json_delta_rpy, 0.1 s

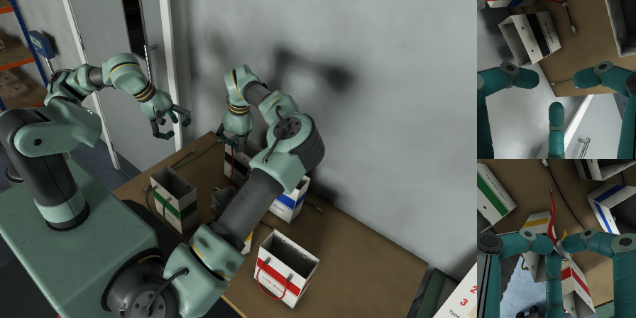R 528 39 1183, 8 8 -99, 45 -89 -4, 9, tips 0 -12 131, 12 9 133, -10 2 131. L 440 201 1218, 45 -25 -86, -89 -6 -45, 40, tips 0 28 132, 24 -14 132, -24 -14 132. Base. Camera -44 -408 1801, 59 44 -68, 64 -76 6

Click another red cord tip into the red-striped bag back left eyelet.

{"right": {"position": {"x": -2.3, "y": -2.2, "z": 20.7}, "rotation": {"roll": 3.0, "pitch": 0.2, "yaw": -3.3}, "grip": 0.00}, "left": {"position": {"x": 0.8, "y": -1.4, "z": -0.6}, "rotation": {"roll": 0.2, "pitch": -0.1, "yaw": 0.0}, "grip": 0.29}}
